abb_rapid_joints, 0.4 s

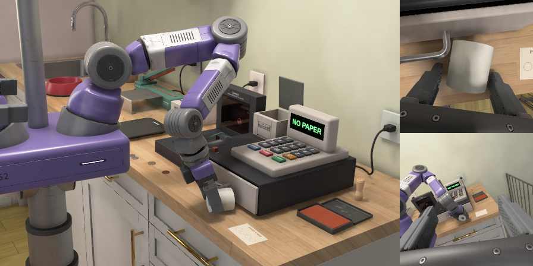R joints 14 26 -4 105 62 88 56, 430 -106 379, -1 100 -7, 98 -1 -18, 94. L joints -100 -56 -126 142 60 -75 145, 273 355 28, 6 34 -94, 98 -19 0, 72. Torso joints 372. Camera 1289 -206 606, -84 43 -33, 45 89 2
T_ROB_R: MoveAbsJ [14.2,26.1,-4.3,105.1,61.6,88.2,55.7], vmax, fine, tool0;
T_ROB_R: g_MoveTo 94.0;
T_ROB_L: MoveAbsJ [-100.2,-56.3,-125.9,141.5,59.7,-75.4,145.0], vmax, fine, tool0;
T_ROB_L: g_MoveTo 72.1;
Set_torso [371.7];

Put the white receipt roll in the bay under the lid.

T_ROB_L: MoveAbsJ [-100.2,-56.3,-126.0,141.5,59.5,-75.3,145.0], vmax, fine, tool0;
T_ROB_L: g_MoveTo 52.1;
